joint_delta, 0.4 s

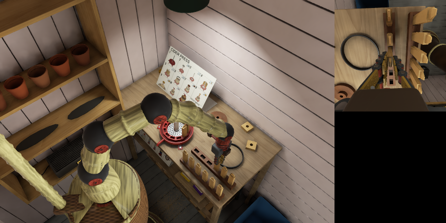R joints 78 20 42 79 0 40 66, 155 -578 132, 0 1 -100, -58 82 1, 13. Torso joints 435. Base. Camera -498 -314 1442, 61 -2 -79, -9 -99 -5

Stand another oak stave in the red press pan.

R479439465522500576521487
